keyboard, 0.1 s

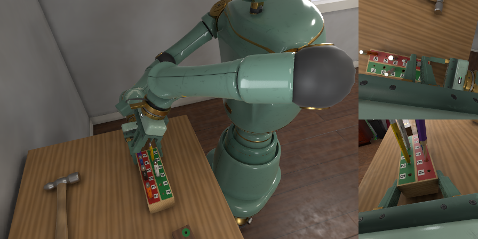R -120 587 436, 29 39 -87, -95 0 -32, 70. L -134 482 395, -47 87 -15, -32 -1 95, 10. Camera 620, -3 70 71, 100 4 0

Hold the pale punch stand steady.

R> x10 L> f6 x10
